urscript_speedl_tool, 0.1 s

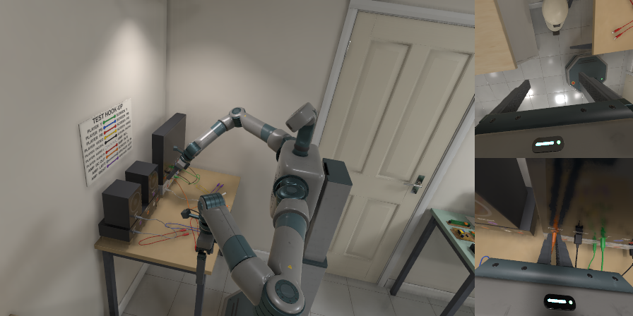R -295 965 1507, -54 84 8, 16 1 99, 10. L -8 803 716, 0 100 0, 16 0 99, 128. Base. Camera 1918, 6 46 89, 99 -13 0

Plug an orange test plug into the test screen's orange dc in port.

speedl(in_tool([0.018, -0.005, 0.011, 0.00, 0.00, 0.00]), a=5) # right
rq_move(255) # right
speedl(in_tool([0.000, 0.000, 0.000, 0.00, 0.00, 0.00]), a=5) # left
rq_move(0) # left
set_base([0.000, 0.000, 0.00])
